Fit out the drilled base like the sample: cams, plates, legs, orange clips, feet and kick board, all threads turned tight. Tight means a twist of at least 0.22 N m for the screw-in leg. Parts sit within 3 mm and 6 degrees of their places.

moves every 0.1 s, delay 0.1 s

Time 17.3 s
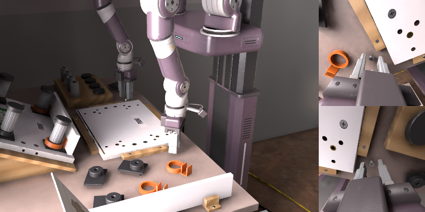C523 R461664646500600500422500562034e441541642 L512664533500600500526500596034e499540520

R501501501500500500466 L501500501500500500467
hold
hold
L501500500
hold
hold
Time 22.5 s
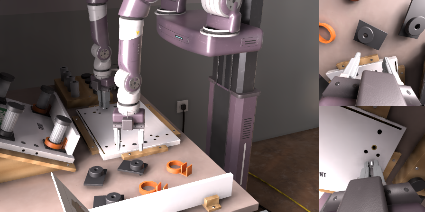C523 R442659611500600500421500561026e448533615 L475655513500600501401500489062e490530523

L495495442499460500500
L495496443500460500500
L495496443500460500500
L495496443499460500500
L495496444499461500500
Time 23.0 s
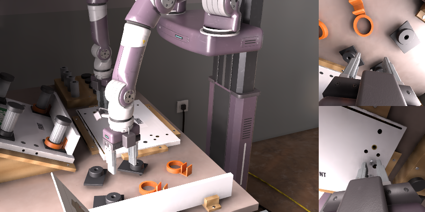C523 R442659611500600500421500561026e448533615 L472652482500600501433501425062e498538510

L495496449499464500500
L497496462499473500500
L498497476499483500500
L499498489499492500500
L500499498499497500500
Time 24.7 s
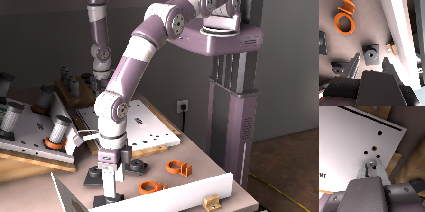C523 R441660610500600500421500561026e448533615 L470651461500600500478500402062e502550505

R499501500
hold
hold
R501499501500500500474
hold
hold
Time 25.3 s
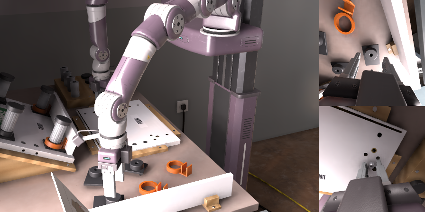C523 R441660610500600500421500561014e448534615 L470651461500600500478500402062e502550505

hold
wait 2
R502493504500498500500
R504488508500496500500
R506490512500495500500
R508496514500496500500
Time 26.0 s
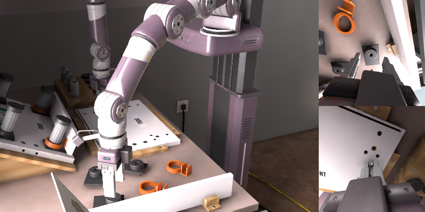C523 R442658611500600500419500559013e448531616 L470651461500600500478500402062e502550505

R506499510
hold
hold
hold
R499502502
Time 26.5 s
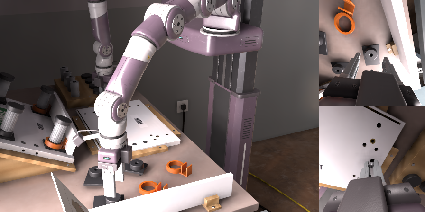C523 R444657615500600500417500556013e447530617 L470651461500600500478500402062e502550505

R498505502
R499506501
R500505501
hold
hold
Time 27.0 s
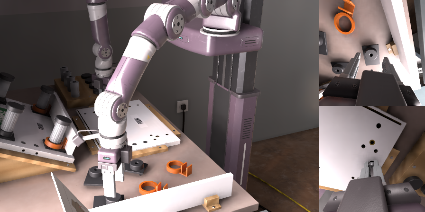C523 R443660615500600500417500556013e447533618 L470651461500600500478500402062e502550505

R500499501
hold
R500500501
R500502501
R500504501
R500504501
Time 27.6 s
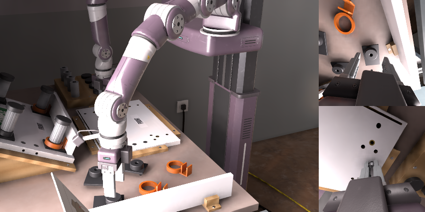C523 R443661615500600500417500556013e446534618 L470651461500600500478500402062e502550505

R501504501
R501503501
hold
hold
hold
R500499501500500500511
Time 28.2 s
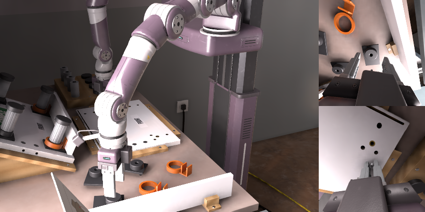C523 R443662615500600500417500556013e446535617 L470651461500600500478500402062e502550505

hold
hold
hold
R501494502500496500500
R501485503500491500500
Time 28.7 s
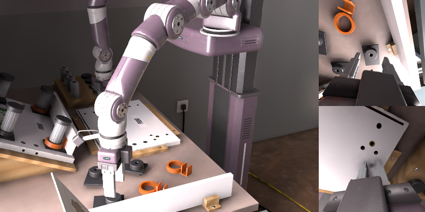C523 R443661615500600501416500554024e446534617 L470651461500600500478500402062e502550505

R502474510499482500538
R504467522499471500500
R506471536500465500500
R508483547500465499500
R509496553500468499500
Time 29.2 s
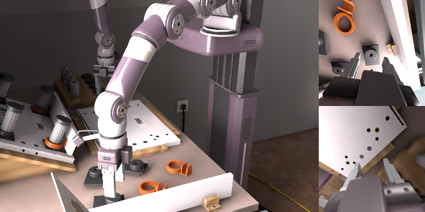C523 R445648628500600500400500508062e445522629 L470651461500600500478500402062e502550505

R510502555500470500500
R510504555501471500500
R510504554501471500500
R510504554500471500500
R510504554500472501500
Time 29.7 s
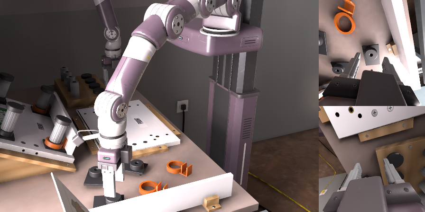C523 R449650656500600499410500456062e440524658 L470651461500600500478500402062e502550505

R510505553501473501500e503506559 Le500501499
R509505551501473500500
R507503542501478500500
R505502530501485500500
R503501517501491500500
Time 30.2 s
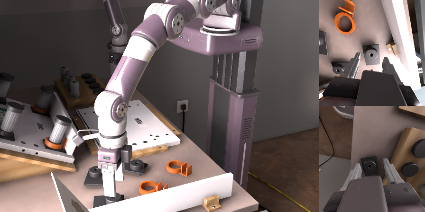C523 R453652679500600499435499424062e445526684 L470651462500600500478500402062e502550505

hold
hold
hold
R498505502 L500506501500502500500
R495511504 L499513502500504500500
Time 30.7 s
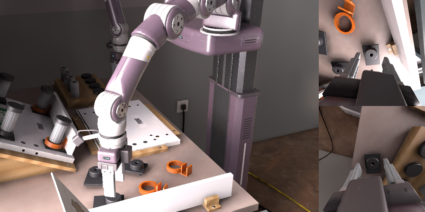C523 R453653681500600500438500422062e445527685 L470652461500600500477500403062e501551505

R494518505 L498520502500505500500
R495521504 L498522502500505500500
R497517503 L499519501
R500511501 L500512501
L501505500499500501500
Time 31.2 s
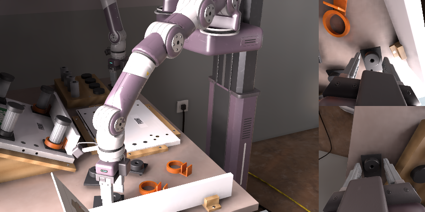C523 R450662682500600500438500422062e444535686 L469662462501600500471501404062e502564507

R501501500
hold
hold
R501499501500500500460 L500499500500500500460
R501499501500500500460 L501499500500500500460
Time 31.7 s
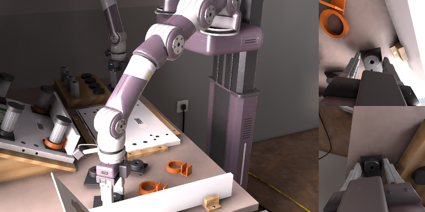C523 R451662682500600500438500422048e444536686 L469662462500600500471500404057e502565507

R501499500500500500460 L501499501500500500460
R501499500500500500490 L501499501500500500490
R501499500500500500490 L501499501500500500490
R500499500500500500490 L501499500500500500490
hold
hold
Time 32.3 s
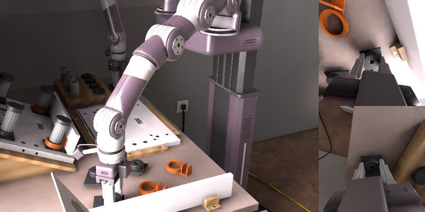C523 R450662682500600500437500422040e444536686 L469662462500600500471500404041e502565507

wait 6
L502499500
hold
hold
hold
R501490499500508501500 L502488503500510500500
R502481496500518501500 L503477508500521500500
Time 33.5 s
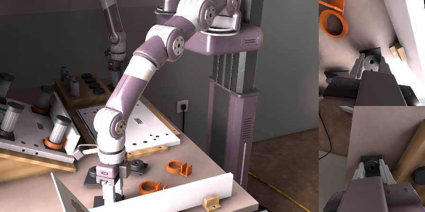C523 R450662682500600500437500423040e444534686 L469662462500600500470500405041e502562507

R506476484500530500500 L507471522500534500500
R510477471500540499500 L513475539500544500500
R512484460500543499500 L517483550500547500500
R514494454500541500500 L518492555501544499500e498465519
R515499450500540500500 L518497557501543499500
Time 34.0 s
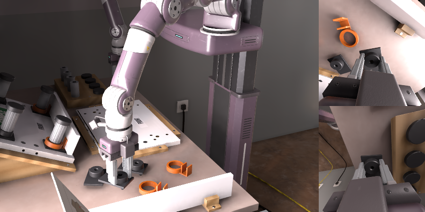C523 R454652669500600501403500474040e441527669 L474651479499600499416499445041e499535511

R515500450499539500500 L518497557501543499500
R515499450499539500500 L519497557501543499500
R515500450499539500500 L519497557500543499500
R514500450499539500500 L519497557500543500500
R515500451499539500500 L518497557501543500500
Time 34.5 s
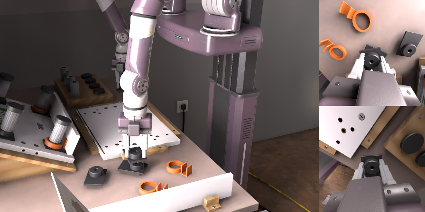C523 R461652642500600501410499543040e444528634 L483650508500600499402500519041e496525523

R514500453499537500500 L518498557501543499500
R512500458499533500500 L518498557500543499500
R509500469499525500500 L519497557500543499500
R506500481499516500500 L519497557500542499500
R503500491499508500500 L516498555501541500500
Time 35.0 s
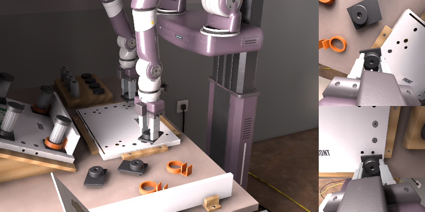C523 R467652621500600501447499585040e456527611 L493649537500600499443501582041e491522540

L515501551501540500500
L511506535501532500500
L506511517501521500500
R500499500 L502509505501511500500
hold
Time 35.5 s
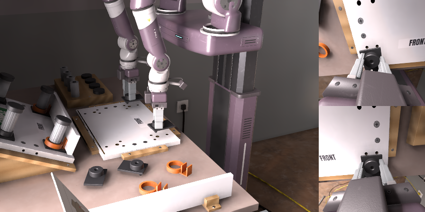C523 R467652620500600500451500587040e456527611 L498652554500600500494500600041e487526552

hold
hold
R500504501500499500500 L500504501
R499509500500498500500 L499508501
R499511500500498500500 L499510501
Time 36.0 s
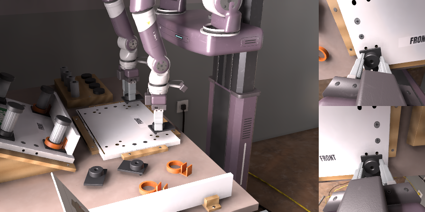C523 R467654620500600500450500587040e456529611 L498654554500600500496500600041e487528552

R499509500 L499509501
R500509500 L500508501
R501508501 L501508500
R501508501 L501508500
R501507501 L501507501
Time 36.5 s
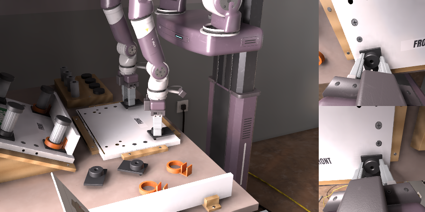C523 R467659620500600500449500586040e455534610 L497659555500600500496500600041e486533552

R501505500 L500504501
hold
hold
hold
R500501501500500500516 L500500500500500500516
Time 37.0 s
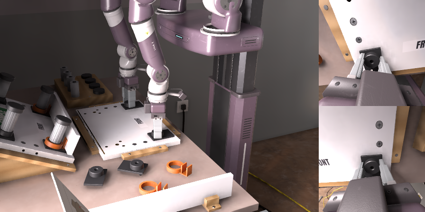C523 R467660620500600500449500586040e455535610 L497660555500600500496500600041e485535552

hold
hold
L501499501
R501494501 L501494501
R500483501 L501485501500502500500
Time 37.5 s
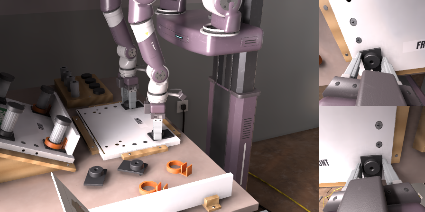C523 R467660620500600500449500586056e455535611 L497660555500600500496500600057e486534552

R493471506 L498479494500505500506
R484463514 L494476481500507501500
R473466522 L489482468500508500500
R463476529 L485491458499509500500
R458486534 L482499453499509500500
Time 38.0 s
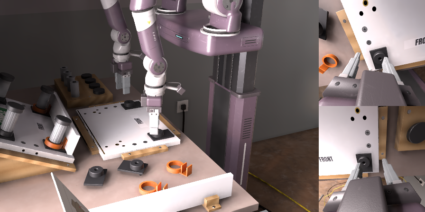C523 R458646626500600499449500586056e451521620 L494651545500600500506500600063e489525545

R455491535 L482501451500509500500
R456493535 L482502452500508500500
R456494536 L483501451499508500500
R456494535 L483501453499508500500
R455494535 L483501454500508500500
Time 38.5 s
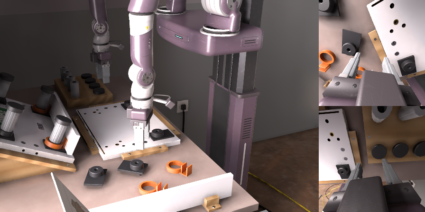C523 R433641647500600500449500586056e441515648 L484652518500600500523500597063e494526526

R455493536 L486501462500506500500
R455493537 L492500474499504500500
R455493537 L496500487
R455494537 L499499495499501501500
R456494537
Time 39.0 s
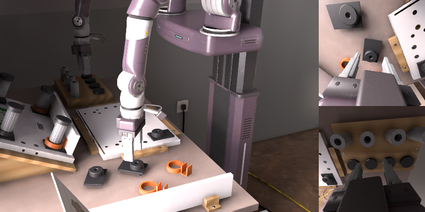C523 R409638665500600500449501586056e438517663 L479652506500600500529500596063e495529521

R456493537 L501499500500500500500
R457493535
R458494534
R465495528
R476496520
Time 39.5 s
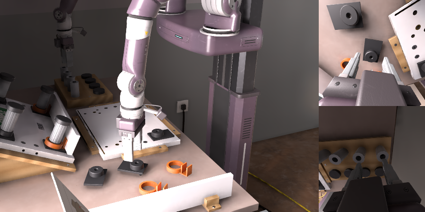C523 R388635682501600500449501586056e435528673 L479652506500600500529500596063e495529521

R488497511
R496498504
hold
L501500500
hold
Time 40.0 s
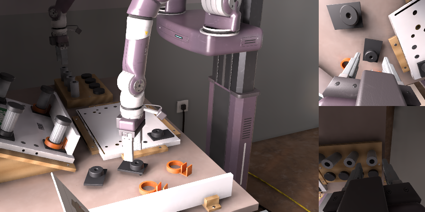C523 R384635685500600500449500586056e434530674 L479652506500600500529500596063e495529521

hold
hold
hold
R502499499
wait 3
L504505499
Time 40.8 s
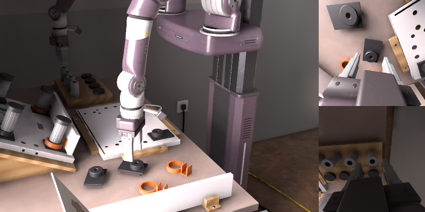C523 R384635685500600500449500586056e434530674 L479652506500600500529500596063e495529521

L507512498
L508518498
L506521498
L504517499
L502511499
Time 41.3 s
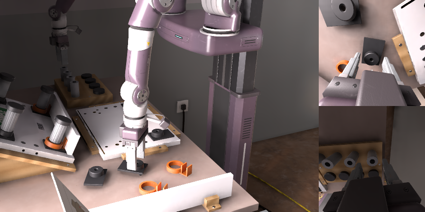C523 R384635685500600500449500586056e434530674 L482661505500600500530500596063e496537519

L501505500
hold
hold
hold
L501499500500500500460
L501499500500500500460
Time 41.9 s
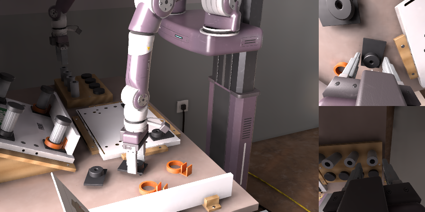C523 R384635685500600500449500586056e434530674 L482662505500600500529500596060e495538519

L501499500500500500460
L501499500500500500490
L501499500500500500490
L501499500500500501490
hold
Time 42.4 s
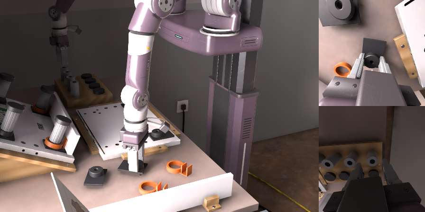C523 R384635685500600500449500586056e434530674 L482662505500600500530500596041e495538519

L501499499500500500500
L501499499
hold
hold
L500488503500495500500
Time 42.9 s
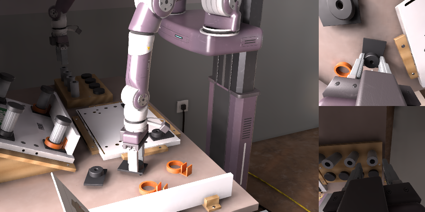C523 R384635685500600500449500586056e434530674 L482662505500600500530500596040e495538519

L497478507500488500500
L489474521500480500500
L482478537501475500500
L476487548501474500500
L474495551501475500500
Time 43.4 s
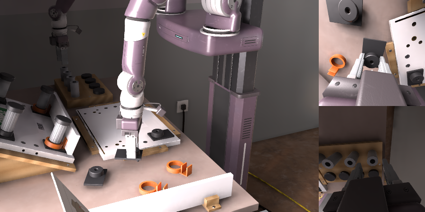C523 R384635685500600500449500586056e434530674 L476653516500600499499501600040e490528529

L474499550500477501500
L477499546501479501500
L483499535501484501500
L489500523501489500500
L495500511
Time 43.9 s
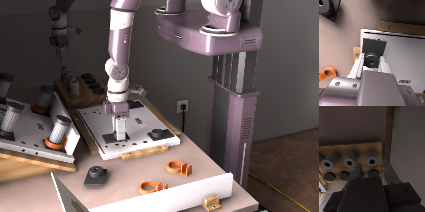C523 R384635685500600500449500586056e434530674 L464652538500600499464501593040e482528545

hold
hold
hold
L501499500
L501500500
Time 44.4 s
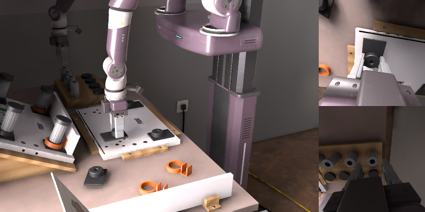C523 R384635685500600500449500586056e434530674 L463652540500600500462500592040e481528546

L500505499
L500509497
L500511497
L500510498500500501500
L501509500
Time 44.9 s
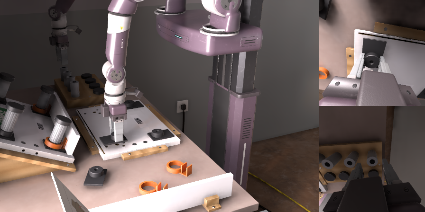C523 R384635685500600500449500586056e434530674 L463657539500600500462500592040e480532545

L502508500
L502508500
L501508500
L501505500
hold
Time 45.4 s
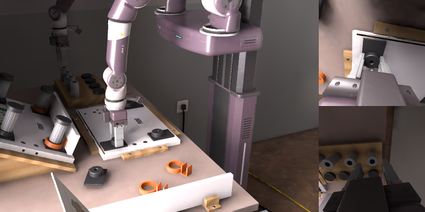C523 R384635685500600500449500586056e434530674 L463660539500600500462500592041e480536545

hold
L501501500500500500516
hold
hold
hold
L502494499500499500500
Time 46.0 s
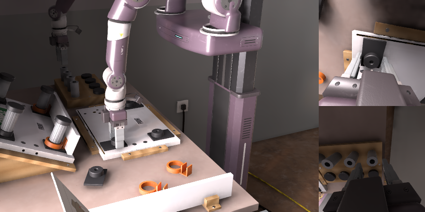C523 R384635685500600500449500586056e434530674 L463661539500600500462500592057e480536545

L501484498500496500500
L498473489500492500506
L494467475500488500500
L490473461501487500500
L487488451501487500500
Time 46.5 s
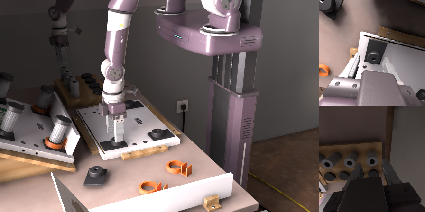C523 R384635685500600500449500586056e434530674 L461650532500600500450500587063e483526540

L486501445500488500500
L485507444499489500500
L485507446499489500500
L487506449499490500500
L490505456499491501500
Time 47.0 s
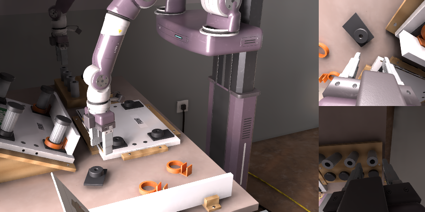C523 R384635685500600500449500586056e434530674 L453651505501600500433500574063e486537526

L493504469499494501500
L496502483499497501500
L498501493
hold
L501499500500500500500
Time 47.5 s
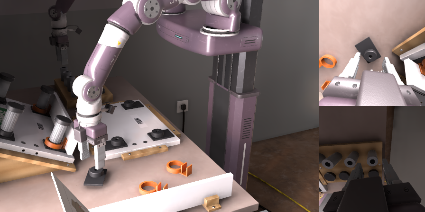C523 R384635685500600500449500586056e434530674 L450652493500600500428500569063e487543522

hold
hold
L503505501
L506512503
L507519503
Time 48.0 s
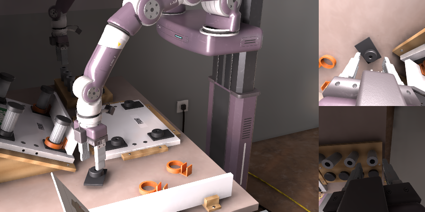C523 R384635685500600500449500586056e434530674 L451655494500600500428500569063e487545522

L507521503
L504517501
L502511500
hold
hold
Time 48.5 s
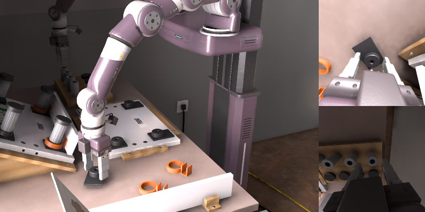C523 R384635685500600500449500586056e434530674 L452662494500600500428500569063e487552522

L501499500
hold
L501500500500500500460
L501499500500500500460
L501499500500500500460
L501499500500500500490
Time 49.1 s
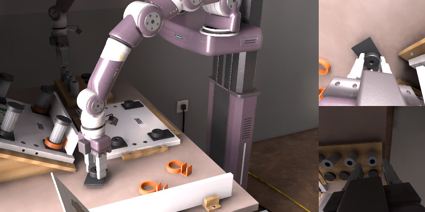C523 R384635685500600500449500586056e434530674 L452662494500600500428500569041e487552522

L501499500500500500490
L501499500500500500490
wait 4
L501488501
L501475502
L500460505
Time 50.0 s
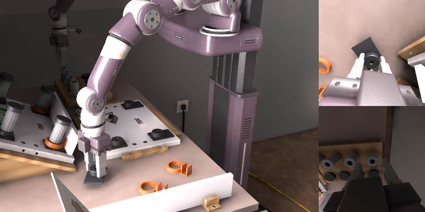C523 R384635685500600500449500586056e434530674 L452658495500600500428500569041e487547522

L500451511500500500500
L498447519
L497450527501501500500
L496458536501508499500
L495466543501516499500
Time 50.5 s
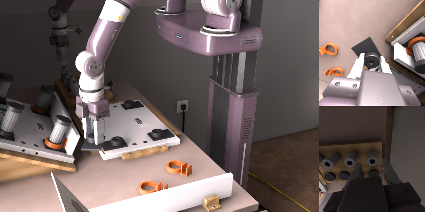C523 R384635685500600500449500586056e434530674 L450634506499600499430500572041e487522530

L493476550501520499500
L492484554501521499500
L492493556501520500500
L492498556501518500500
L493501557501517500500
